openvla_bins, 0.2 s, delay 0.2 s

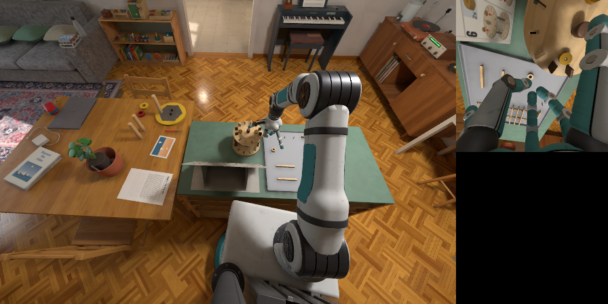R 235 -104 979, 1 51 86, 66 -65 38, 14, tips 0 -14 146, 111 -36 131, 9 13 146, -8 12 146, -111 -36 131. Base. Camera 995, 0 -51 -86

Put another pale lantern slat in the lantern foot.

171 135 131 132 117 116 23 128 125 129 129 128 127 129 129 129 126 130 129 127 127 127 128 128 128
